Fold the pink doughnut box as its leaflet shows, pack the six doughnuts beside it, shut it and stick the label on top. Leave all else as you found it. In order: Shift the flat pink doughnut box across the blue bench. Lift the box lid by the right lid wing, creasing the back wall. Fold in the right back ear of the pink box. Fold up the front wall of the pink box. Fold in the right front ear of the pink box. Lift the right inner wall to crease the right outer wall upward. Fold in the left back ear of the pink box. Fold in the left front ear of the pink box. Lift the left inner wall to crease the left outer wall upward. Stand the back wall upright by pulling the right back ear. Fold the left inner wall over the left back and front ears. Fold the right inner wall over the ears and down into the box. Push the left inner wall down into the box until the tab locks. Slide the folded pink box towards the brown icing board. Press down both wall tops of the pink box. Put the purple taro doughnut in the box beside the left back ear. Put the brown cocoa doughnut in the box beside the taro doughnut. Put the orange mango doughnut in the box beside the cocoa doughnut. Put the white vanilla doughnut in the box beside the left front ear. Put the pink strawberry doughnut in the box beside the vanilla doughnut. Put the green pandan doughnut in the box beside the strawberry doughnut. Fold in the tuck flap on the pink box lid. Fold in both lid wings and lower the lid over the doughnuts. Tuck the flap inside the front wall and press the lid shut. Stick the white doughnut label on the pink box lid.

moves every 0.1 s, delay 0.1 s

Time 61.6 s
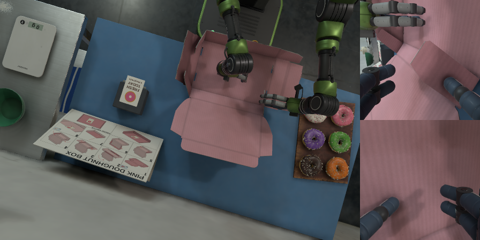C588 R562835311539592492589460481052t500464645i512534646m488534647e542777397 L593818283415550517547586482062t500540646i512461646m488461646e640776362

L544495530499500496500
L537498542500499497500
L528500553501498499500
Rt500475500 L521501562502498500500
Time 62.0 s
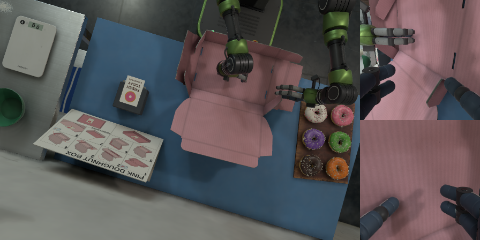C588 R562835311539592492589460481052t500464645i512534646m488534647e542777397 L608816293417554516551584481063t500540646i512461646m488461646e644779373

L518502565502498500500
L517502567502498500500
L516502567502498500500
L516502567502498501500
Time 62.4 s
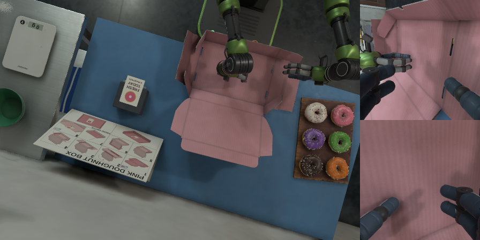C588 R562835311539592492589460481052t500464645i512534646m488534647e542777397 L615816315417554514552584484063t500540646i512461646m488461646e644783394

L515504564503498501500
L513514553505500500500
L508525537507502498500
L502530514507503498500
